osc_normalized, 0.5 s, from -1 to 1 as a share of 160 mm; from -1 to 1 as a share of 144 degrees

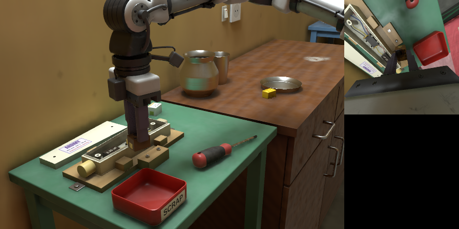R 676 284 873, -1 0 -100, -94 35 1, 27. Base. Camera 243 770 1179, 54 -75 -39, -82 -57 -3

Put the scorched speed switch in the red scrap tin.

[-0.391, 0.386, -0.005, -0.002, -0.002, -0.129, 1.00, 0.000, 0.000, 0.000]
